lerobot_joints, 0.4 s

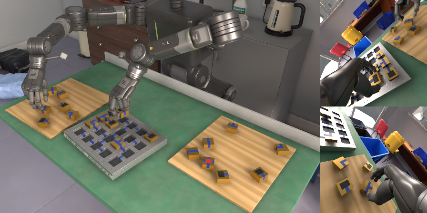R joints 103 28 -98 61 99 -49 -5, 697 -135 58, 0 0 -100, 80 60 0, 38, tips 15 20 124, 23 73 126, 6 73 125, -10 41 66, -22 39 59. L joints -47 143 51 117 66 -55 87, 522 145 70, 0 0 -100, -100 3 0, 31, tips 15 -23 124, 24 -69 125, 6 -69 125, -10 -43 56, -22 -42 51. Torso joints 182. Base. Camera 1071 874 704, -59 -57 -57, -69 72 0
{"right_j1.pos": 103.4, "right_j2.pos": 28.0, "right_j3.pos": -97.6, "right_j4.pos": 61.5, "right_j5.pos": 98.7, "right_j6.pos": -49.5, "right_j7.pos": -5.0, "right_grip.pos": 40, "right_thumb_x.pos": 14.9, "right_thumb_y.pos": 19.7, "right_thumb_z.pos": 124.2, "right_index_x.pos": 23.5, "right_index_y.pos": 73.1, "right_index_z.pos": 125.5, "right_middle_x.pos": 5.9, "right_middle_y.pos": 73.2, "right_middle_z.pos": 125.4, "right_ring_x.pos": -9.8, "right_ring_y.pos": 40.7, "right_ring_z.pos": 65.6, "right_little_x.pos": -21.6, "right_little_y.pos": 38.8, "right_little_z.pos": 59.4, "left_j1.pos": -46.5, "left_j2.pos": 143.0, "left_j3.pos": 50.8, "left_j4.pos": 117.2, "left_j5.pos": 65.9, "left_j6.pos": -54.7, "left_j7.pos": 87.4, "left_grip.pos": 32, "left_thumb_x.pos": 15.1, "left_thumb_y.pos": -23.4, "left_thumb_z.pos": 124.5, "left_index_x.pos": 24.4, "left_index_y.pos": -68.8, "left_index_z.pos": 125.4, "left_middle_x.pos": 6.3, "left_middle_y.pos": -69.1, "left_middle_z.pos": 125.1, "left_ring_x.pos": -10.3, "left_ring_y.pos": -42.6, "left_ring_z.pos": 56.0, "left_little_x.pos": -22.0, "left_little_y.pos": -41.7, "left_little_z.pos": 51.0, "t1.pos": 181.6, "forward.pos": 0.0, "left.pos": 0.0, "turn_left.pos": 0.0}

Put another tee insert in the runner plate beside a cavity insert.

{"right_j1.pos": 103.4, "right_j2.pos": 27.8, "right_j3.pos": -97.6, "right_j4.pos": 61.6, "right_j5.pos": 98.6, "right_j6.pos": -49.4, "right_j7.pos": -4.8, "right_grip.pos": 40, "right_thumb_x.pos": 14.8, "right_thumb_y.pos": 19.6, "right_thumb_z.pos": 124.2, "right_index_x.pos": 23.5, "right_index_y.pos": 73.2, "right_index_z.pos": 125.5, "right_middle_x.pos": 5.9, "right_middle_y.pos": 73.2, "right_middle_z.pos": 125.4, "right_ring_x.pos": -9.9, "right_ring_y.pos": 40.7, "right_ring_z.pos": 65.7, "right_little_x.pos": -21.1, "right_little_y.pos": 39.2, "right_little_z.pos": 59.1, "left_j1.pos": -46.5, "left_j2.pos": 142.9, "left_j3.pos": 50.8, "left_j4.pos": 117.3, "left_j5.pos": 65.8, "left_j6.pos": -54.7, "left_j7.pos": 87.3, "left_grip.pos": 17, "left_thumb_x.pos": 18.1, "left_thumb_y.pos": -45.4, "left_thumb_z.pos": 118.5, "left_index_x.pos": 22.4, "left_index_y.pos": -56.8, "left_index_z.pos": 122.4, "left_middle_x.pos": 5.8, "left_middle_y.pos": -59.2, "left_middle_z.pos": 121.3, "left_ring_x.pos": -10.5, "left_ring_y.pos": -42.9, "left_ring_z.pos": 55.8, "left_little_x.pos": -21.4, "left_little_y.pos": -41.3, "left_little_z.pos": 51.4, "t1.pos": 181.6, "forward.pos": 0.1, "left.pos": 0.1, "turn_left.pos": 0.0}
